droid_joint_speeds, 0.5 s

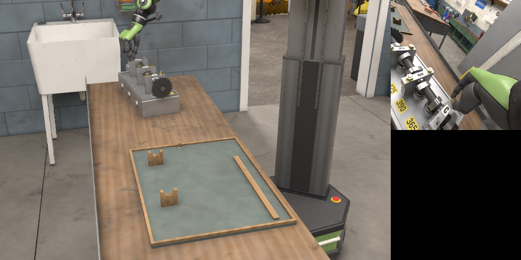R joints -56 96 68 9 114, 372 -664 1018, 1 0 -100, 93 -37 1, 0, tips 9 37 124, 21 57 126, 7 45 70, -10 42 62. Torso joints 876. Base. Camera 1962 347 1562, -82 -37 -43, -41 91 -1

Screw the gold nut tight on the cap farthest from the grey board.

[0.00, 0.00, 0.00, 0.00, 0.00, 1.00, 0.001, -0.020, 0.004, -0.008, 0.018, 0.005, 0.000, 0.000, 0.000, 0.000, 0.000, 0.000, 0.000, 0.000, 0.000, 0.000]
